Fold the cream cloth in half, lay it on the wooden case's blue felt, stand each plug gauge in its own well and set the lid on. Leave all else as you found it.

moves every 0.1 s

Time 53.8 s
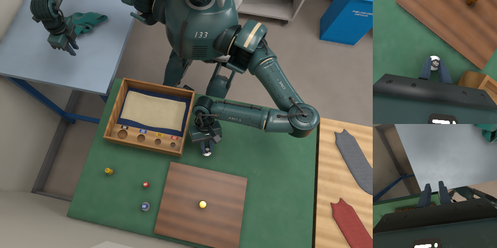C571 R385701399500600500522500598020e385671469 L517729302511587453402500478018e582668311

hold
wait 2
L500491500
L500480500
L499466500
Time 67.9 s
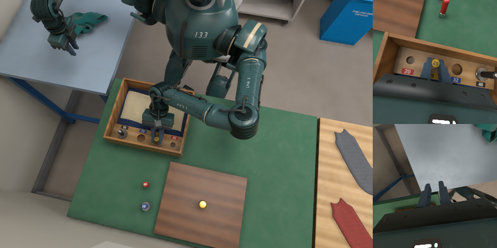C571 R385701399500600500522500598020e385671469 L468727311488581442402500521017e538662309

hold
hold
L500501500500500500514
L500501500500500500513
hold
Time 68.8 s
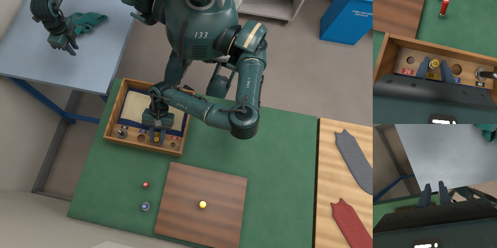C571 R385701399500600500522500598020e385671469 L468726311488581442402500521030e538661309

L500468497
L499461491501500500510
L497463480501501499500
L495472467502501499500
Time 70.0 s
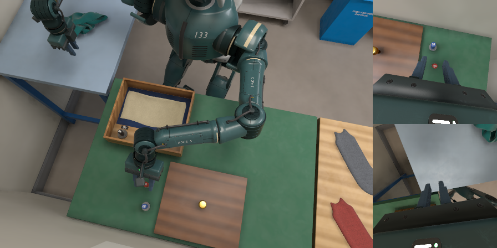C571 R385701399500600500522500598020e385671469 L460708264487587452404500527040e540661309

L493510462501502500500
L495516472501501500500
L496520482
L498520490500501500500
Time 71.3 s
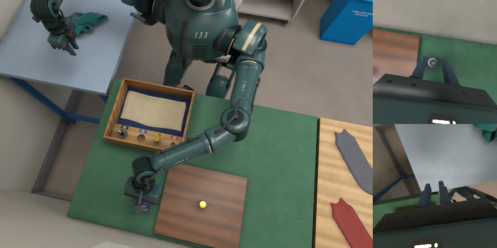C571 R385701399500600500522500598020e385672469 L458721250486588454405500530040e533669309

L501522500
L500518500
L500512500
L500507501
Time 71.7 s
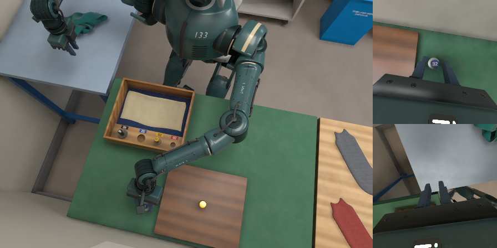C571 R385701399500600500522500598020e385671469 L458729250486588454404500530040e533673308

hold
L500500500
L499500500500500500460
L499500500
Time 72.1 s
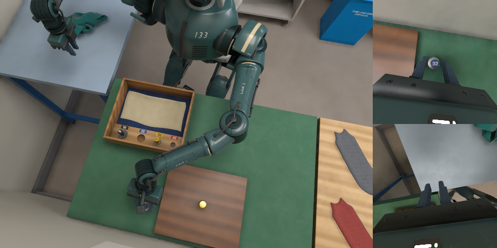C571 R385701399500600500522500598020e385671469 L458730250486588454405500530036e533673308

hold
hold
hold
hold
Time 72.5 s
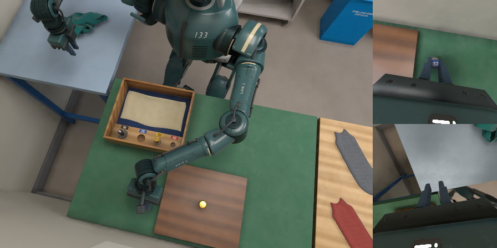C571 R385701399500600500522500598020e385671469 L458730250486588454405500530017e533673308

hold
hold
L500491500
L500482500
L500469500
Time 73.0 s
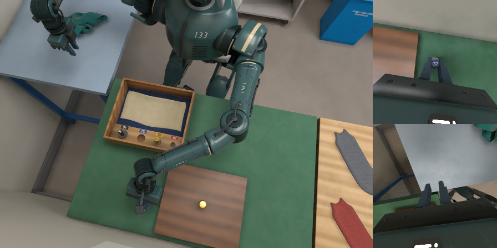C571 R385701399500600500522500598020e385671469 L458725250486588454405500530017e533672308

L500461502
L499455508
L498457516500499500500e503476504
L497468529e506477503
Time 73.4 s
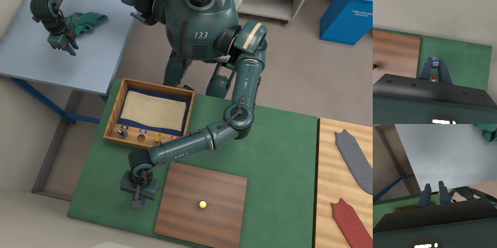C571 R385701399500600500522500598020e385671469 L457707255486587454404500529017e534664309

L496480540500498500500
L495491548500498500500
L494497552500498500500
L494500553500498500500
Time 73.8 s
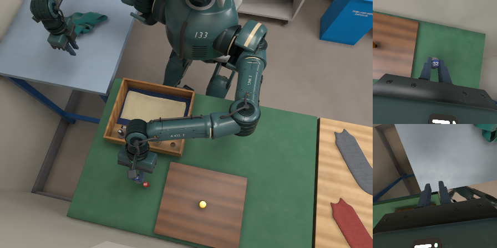C571 R385701399500600500522500598020e385671469 L455704275487587453404500527017e537658310

L494501553500498500500
L493501553501498500500e492491505
L493501553501498500500e488489507
L494502553501498500500
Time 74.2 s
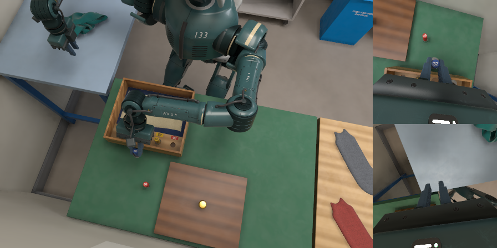C571 R385701399500600500522500598020e385671469 L453704297488587453403500524017e534654312

L495505551500498500500
L495511542500498500500
L496518531
L497525520
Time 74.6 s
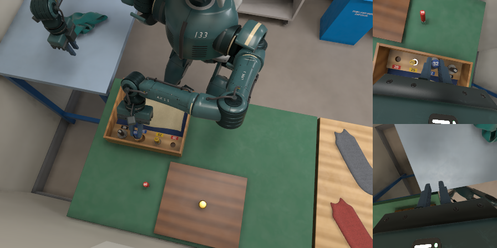C571 R385701399500600500522500598020e385671469 L451709314489587452402500522017e528654314

L498529512
L499527506
L500523502
L500516500e497505500
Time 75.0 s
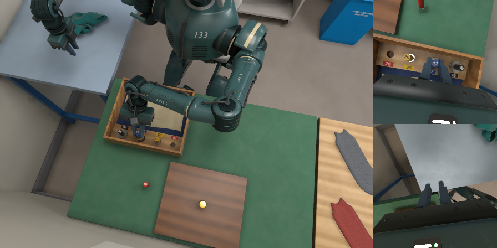C571 R385701399500600500522500598020e385671469 L451720316489587453402500522017e525659314

L500511500
hold
L500501500
L500500500500499500500
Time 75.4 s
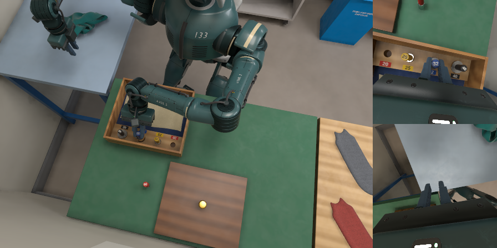C571 R385701399500600500522500598020e385672469 L451722316489587453402500522017e524660314

hold
hold
hold
L500502499
L500504499
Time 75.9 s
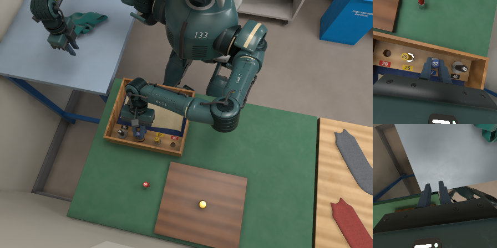C571 R385701399500600500522500598020e385672469 L451723316490587453402500521017e524660314

L501505499
L500505500
L500505500
L500505500
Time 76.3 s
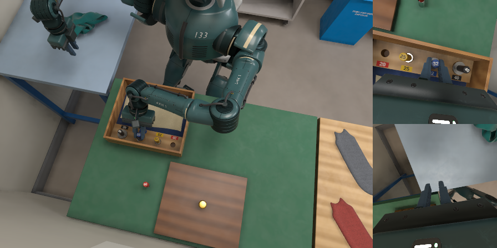C571 R385701399500600500522500598020e385672469 L451725315490587453402500521017e524661313

L500504500
L500504500
L500505500
L500505500
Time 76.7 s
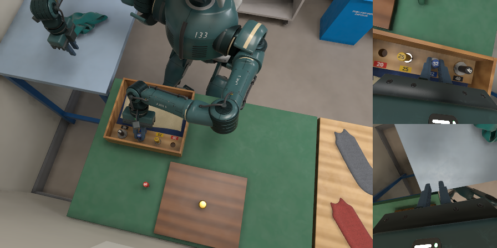C571 R385701399500600500522500598020e385672469 L451727315490587453402500521017e524662313

L500505501
L500505501
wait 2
L500500500500500500500
hold
